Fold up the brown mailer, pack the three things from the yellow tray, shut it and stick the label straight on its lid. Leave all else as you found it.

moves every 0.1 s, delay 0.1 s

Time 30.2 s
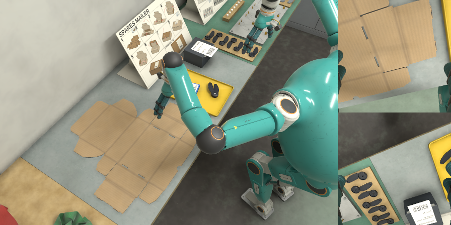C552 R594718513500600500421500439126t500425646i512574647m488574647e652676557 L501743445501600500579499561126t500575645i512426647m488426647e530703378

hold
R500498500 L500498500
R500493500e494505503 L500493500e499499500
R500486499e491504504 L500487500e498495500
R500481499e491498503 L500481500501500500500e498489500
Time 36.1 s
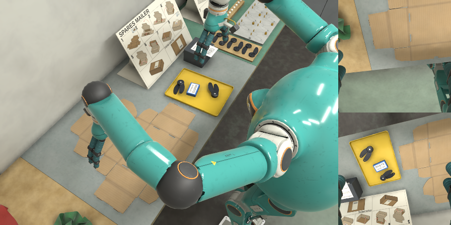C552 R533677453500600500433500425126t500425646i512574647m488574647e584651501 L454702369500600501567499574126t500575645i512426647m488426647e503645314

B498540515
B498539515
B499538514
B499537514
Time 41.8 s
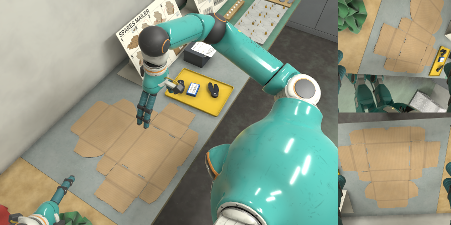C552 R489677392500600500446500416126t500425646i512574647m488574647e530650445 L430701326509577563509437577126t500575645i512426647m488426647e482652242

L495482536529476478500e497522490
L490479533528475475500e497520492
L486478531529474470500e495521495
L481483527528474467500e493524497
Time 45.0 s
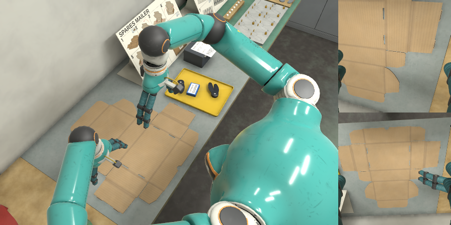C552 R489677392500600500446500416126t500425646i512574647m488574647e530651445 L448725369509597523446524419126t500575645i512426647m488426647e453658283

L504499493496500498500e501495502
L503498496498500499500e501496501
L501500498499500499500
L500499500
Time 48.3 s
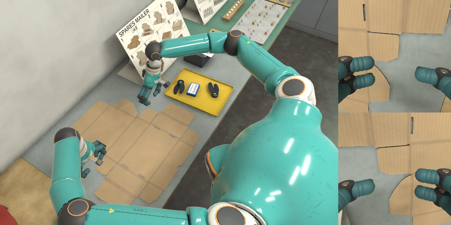C552 R478752459489598483448480417047t500468630i512531631m488531631e558688474 L429752382511598517448520417046t500533630i512469631m488469631e449673305

R500539501 L500538502e500522507
R500530500 L500530501e501517506
R500523500 L500523500e501513505
R500520499 L500519500e501511503
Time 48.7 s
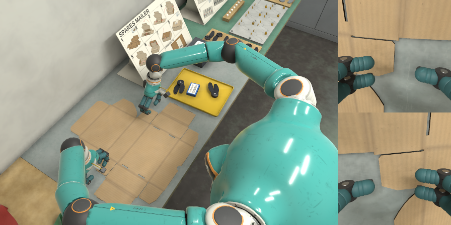C552 R477767459489598482448479418047t500468630i512531631m488531631e557696472 L428767382511598517448520417046t500533630i512469631m488469631e449681309

R500516500 L501516500e501510503
R500509500 L500509500e501505501
Le500501500
R500501500
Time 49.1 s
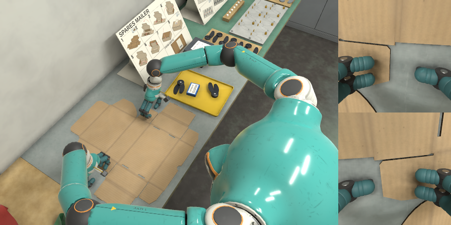C552 R477772459489598482448479417046t500468630i512531631m488531631e557699471 L428772382511598517448520417046t500532629i512469631m488469631e449685310

hold
Rt500499500
R500502500
R500503500
R500503500
hold
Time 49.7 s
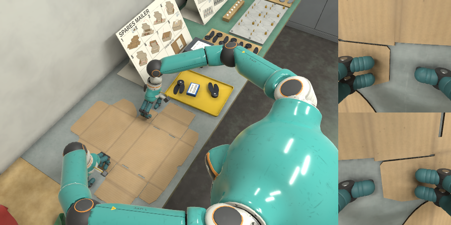C552 R477773459489598483447480417046t500468628i512531631m488531631e556700471 L428772382511598517448520417046t500532629i512469631m488469631e449685310

Lt500501501
Rt500498502
R499503499
R496502493 L502502500
R493502487t500498502 L503502501
R491502483t500499502
R492502484
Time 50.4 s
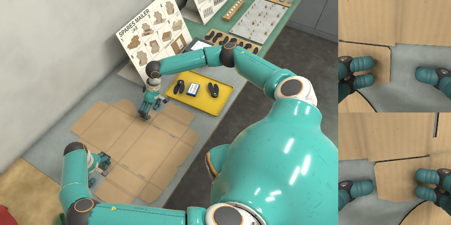C552 R476772457489598483447480417048t500467629i512531631m488531631e555700470 L429772382510598517448520417046t500533629i512469631m488469631e449684310

R493502486
R495502489t500501502 Lt500500502
R497502493
Rt500502501
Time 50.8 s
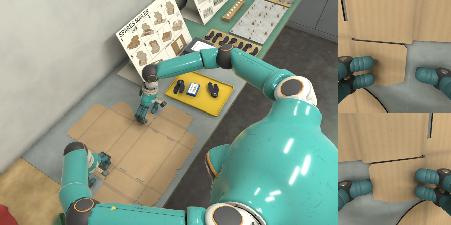C552 R473772452490598483447480417049t500466630i512531631m488531631e552700468 L429772383510598517448520417047t500533629i512469631m488469631e449684310

hold
Rt500503501
Lt500500501
Rt500503500
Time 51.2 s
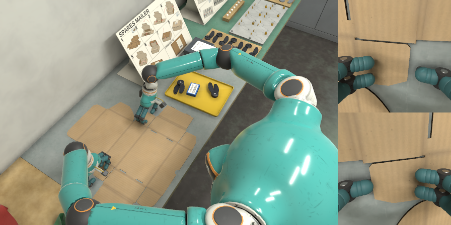C552 R473772451490598483447480417048t500466630i512531631m488531631e552700468 L429772383510598517448520417046t500533630i512469631m488469631e449684310

Rt500502500
R499502498
hold
hold
R499502499 L504502501
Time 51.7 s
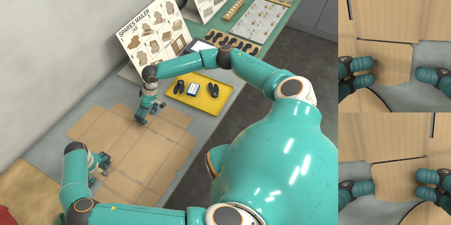C552 R473772451489598483447480417046t500468630i512531631m488531631e552700468 L429772383510598517448520417046t500533630i512469631m488469631e449684310

R498502500499499501500 L506502503501499499500
R496501497t500500501 L507502505
R495501493500499500500 L507502507
R495499493t500500502 L505500506
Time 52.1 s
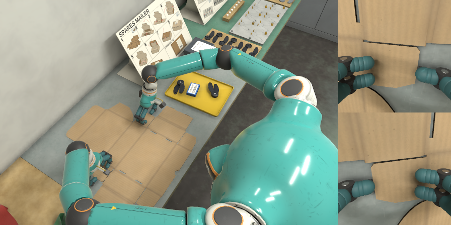C552 R473772451489598483448480417047t500467630i512531631m488531631e552701468 L430772384510598517449520417048t500534630i512469631m488469631e449684310

R496498495 L504499504t500497501
R497495497 L504496503
R498492497t500505500 L503492503t500494500
R497488496t500507499 L503487504t500493499
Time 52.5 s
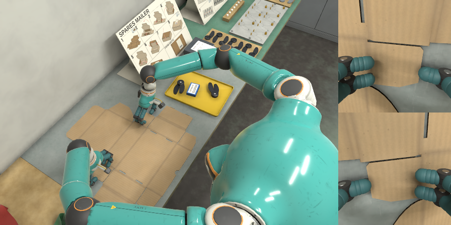C552 R472771450490598483448480417051t500463632i512531631m488531631e551700467 L431770384511598517449520417051t500537632i512469631m488469631e449684311

R496485494 L504485506t500492499
R495484492t500508498e496490500 L505484508
R494484490t500509498e495490499 L507484510t500491499
R493486487e494493497 L508486513
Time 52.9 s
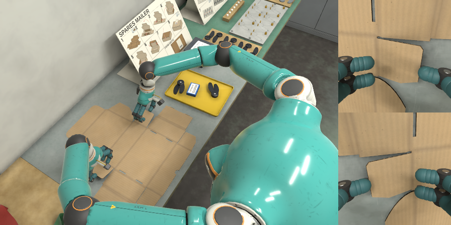C552 R471764449490598483448481417051t500463633i512531631m488531631e550697468 L432764385510598517449520416051t500537633i512469631m488469631e449681310

R491487485t500510498e493495496 L510487515t500490498
R490490483497499502500t500510498e494498497 L511490517502501498500t500489498
R490493483494499503500t500510498 L511492517505501496500t500489498
R490495483489499506500 L511495516510500493500t500490499
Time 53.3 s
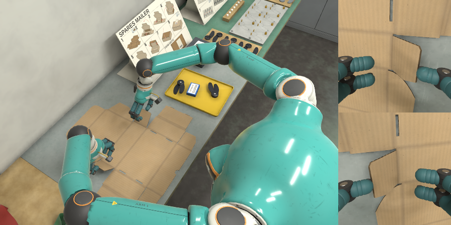C552 R469758445488598482448479417047t500467630i512531631m488531631e548693467 L434757390511598518449521417047t500533630i512469631m488469631e449677312

R491496485485500509500 L509497514514500490500e498510486
R492496488483500510500t500500504 L508497511516500489500t500500503
R493496489483500510500t500496504 L508496511517500489500t500504504
R494497490483500511500t500494504 L507496510517500489500t500507504
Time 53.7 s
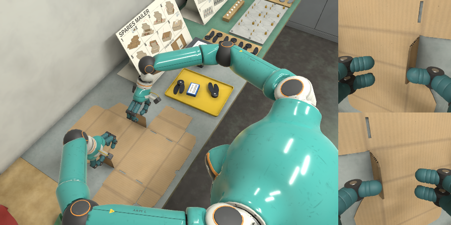C552 R465755438478590463453456423038t500477628i512531631m488531631e551697469 L438754396523590537453543423037t500523628i512469631m488469631e448680308

R494498490483500511500t500493503 L506497509517500490500t500508503
R494498491483500510500t500494502 L505498509517500490500t500506502
R494499491484500510500t500496501 L505499509517500490500t500505501
R494502491484500510500t500497500 L506503509516500490500
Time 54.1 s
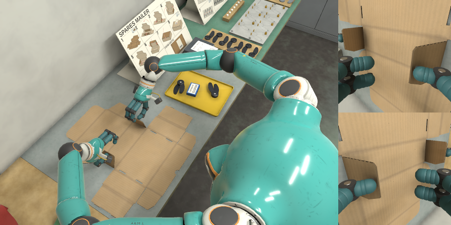C552 R462753434465574443461433437046t500469632i512531631m488531631e556706469 L441753401535574557461567437045t500531632i512469631m488469631e449690301

R494505491484500510500 L505505508515500490500t500502500e506528496
R494507491488501507500t500498500 L506507509511500492500e506522501
R494510490494501504500t500499500 L506509510507499496500
R495511492 L505512508
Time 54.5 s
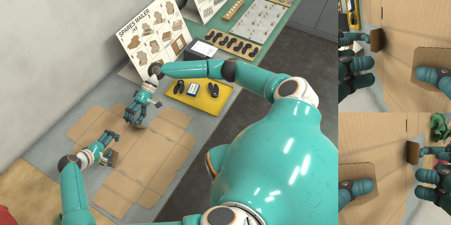C552 R459755430457557430470418451048t500466632i512531631m488531631e559715466 L444754405543558569470582451048t500534632i512469631m488469631e451701300

R498514495499500500500 L504515504501500499500
R499514498 L502514502
R499514498 L501514501
R500509499e499501499 L500509500
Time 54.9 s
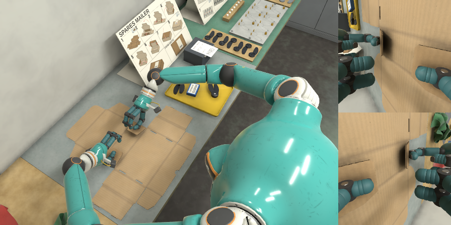C552 R458760427457556429470417453048t500466631i512531631m488531631e558719463 L445760407544556571471583452047t500533632i512469631m488469631e453706302

R501501502501500500500 L500500499499500501500
R505484509506500496500 L495484492494500504500t500501500
R510467516512500493500 L490467485488500507500e488456491
R512463520515500491500t500501499 L487463481485500510500t500500499e489448493
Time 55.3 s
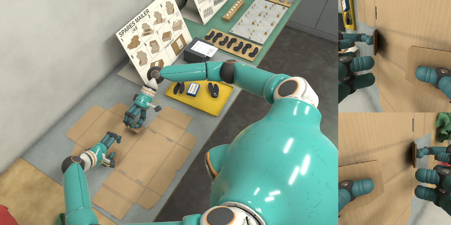C552 R459757430459562433467421448048t500466632i512531631m488531631e558716465 L443756404541562567468579447047t500533631i512469631m488469631e452704301

R514475520515500490500t500501498 L489475479484501510500t500499498e494456497
R516483520516500489500t500501498 L490484476484501509500e496463497
R520487519516499489500 L491487473483500510500
R526493518516499490500 L494492469483500510500
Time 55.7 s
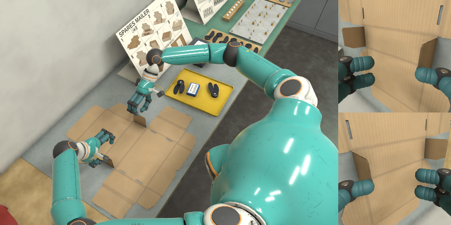C552 R466746439469581450457441431047t500467630i512531631m488531631e559700472 L438746394531581550458559431046t500533630i512469631m488469631e449684298

R529495518515500491500 L496494467484500510500
R525498515513500492500 L498498472487500508500
R518499510509500494500 L499499480491501505500
R509500505505500496500 L499500489495501502500
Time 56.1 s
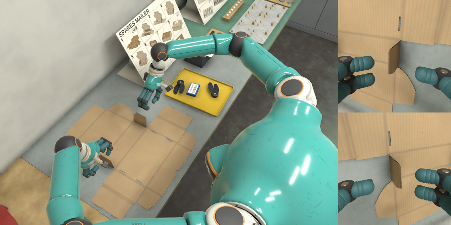C552 R478745446480593468451462421047t500467629i512531631m488531631e563692475 L437744381519593532452537421046t500533630i512469631m488469631e449673294

L500500496498500501500
hold
hold
R502501476506499496500e488492496 L503504482497500501500
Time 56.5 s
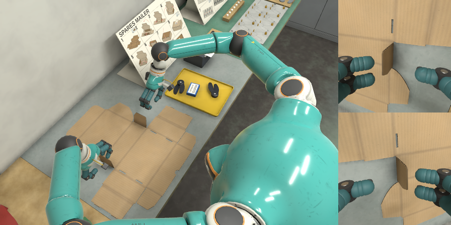C552 R479745448482594471450466420047t500467629i512531631m488531631e563690476 L437744379518594529451534420046t500533630i512469631m488469631e449671294

R503502453512499492500 L505507463495500503500
R503502443515499491500 L505508454494500504500e507489469
R504505445515499491500 L506510455494500504500e507491473
R504515453513499492500 L506516461494500503500e507495475
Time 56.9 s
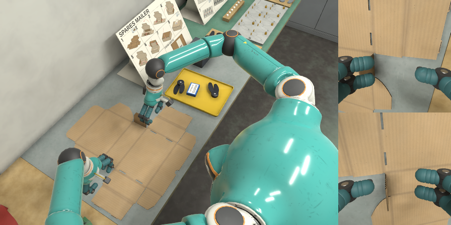C552 R481746429492599488449485415047t500467629i512531631m488531631e554687472 L439747364513596523450526418046t500533630i512469631m488469631e451669285

R503529463510500494500 L506526467495500502500
R501540479505500497500 L505535478
R501548492 L504541488
R501542499 L503536496
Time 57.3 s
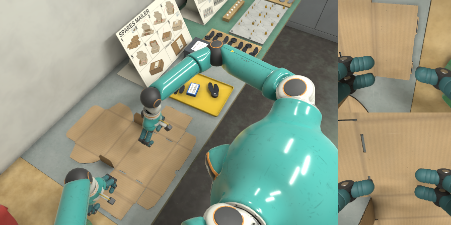C552 R482760417500600500448500414047t500467629i512531631m488531631e541690462 L441760351511598517449521416046t500533630i512469631m488469631e453670277

R500532501 L501527499
R500524500 L501521500
R500521500 L501517500
R500512500 L500509500
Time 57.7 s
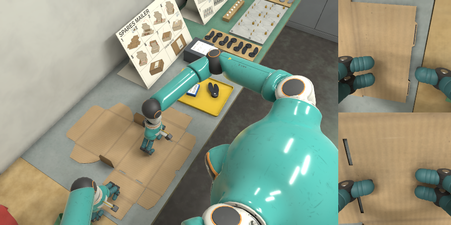C552 R482773416500600499448499414047t500467629i512531631m488531631e541699460 L441771351511598517449520416046t500533630i512469631m488469631e452676278

L500503501
hold
hold
Rt500501502 L501501503
L503501506t500500501e498498505
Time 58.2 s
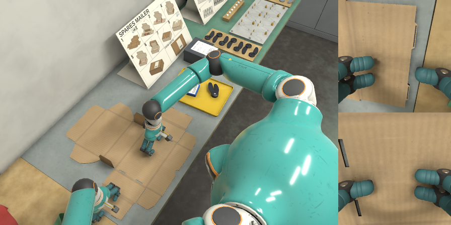C552 R482774416499600499449499414047t500467628i512531630m488531630e541700460 L441772351511598517449520416046t500532629i512469631m488469631e451678279

Ri500501502m500501502 L504501507
L504500507
Rt500501502i500501502m500501502 L503498505
L501496503t500499501
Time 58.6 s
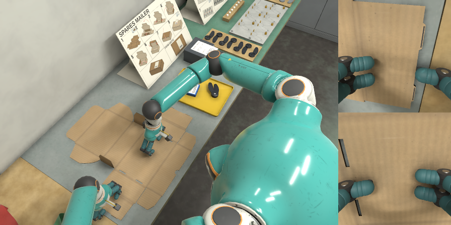C552 R482773416499600499449499414046t500468629i512531630m488531630e541700460 L443772353510598517449520416047t500533629i512469631m488469631e451677281

Rt500501502 L501492503
Rm500502502 L501488504t500497500
L502485505
L503484507t500495499
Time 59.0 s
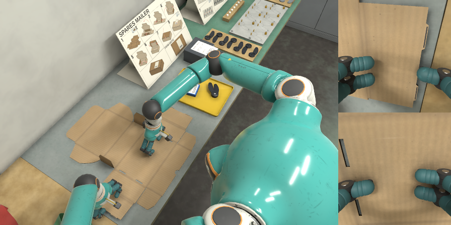C552 R482773416499600499449499414046t500468629i512531630m488531630e541700460 L443770353511598517449520416049t500535631i512469631m488469631e451676281

Ri500502502 L504483509
Rt500500502 L505483510t500494498
L506483512t500493498
L506486513t500492497
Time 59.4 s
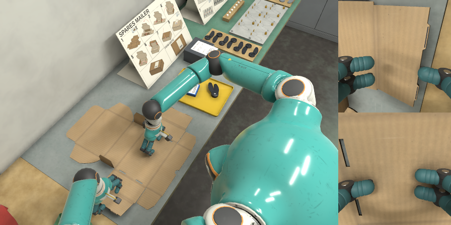C552 R482773416499600500449499414046t500468629i512531630m488531630e541700460 L444763355510598517450520416050t500536631i512469631m488469631e451673280

L502499505t500492497
L496513495
L493523491t500494499e500508497
L494525492t500494500e500509499
